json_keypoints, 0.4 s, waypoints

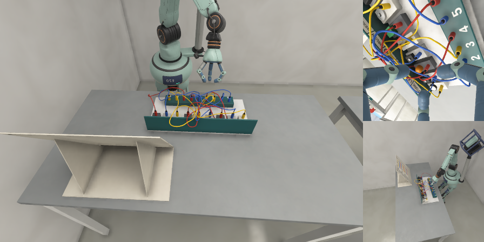R 439 169 187, 43 -12 -89, -25 94 -24, 44, tips 0 -31 135, 26 15 133, -26 15 133. Base. Camera 1130 -36 688, -67 6 -74, 11 99 -2
{"arm": {"points": [387.4, 183.4, 294.4, 447.5, 139.3, 195.1, 431.5, 199.3, 179.4], "thumb": [0.0, -30.8, 134.8], "index": [25.7, 14.8, 133.4], "middle": [-25.6, 14.9, 133.3]}, "base": [0.0, 0.0, 0.000]}

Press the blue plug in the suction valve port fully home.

{"arm": {"points": [448.0, 181.9, 261.7, 479.7, 145.5, 149.1, 469.2, 193.8, 141.6], "thumb": [0.0, -23.6, 133.0], "index": [19.2, 11.0, 133.0], "middle": [-19.8, 11.1, 133.0]}, "base": [0.0, 0.2, 0.000]}
